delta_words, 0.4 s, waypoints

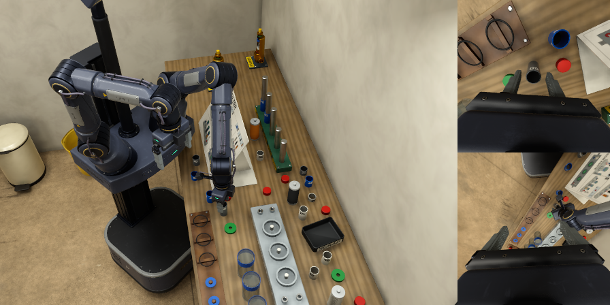R -187 983 915, 0 100 0, 65 0 76, 110. L -46 1353 996, 0 100 0, 34 0 94, 52. Base. Camera 1416, -1 73 68, 100 2 0

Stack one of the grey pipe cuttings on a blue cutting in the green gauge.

R away 1 tipaway 0 L down 4 ccw 1 close 40 B500500500
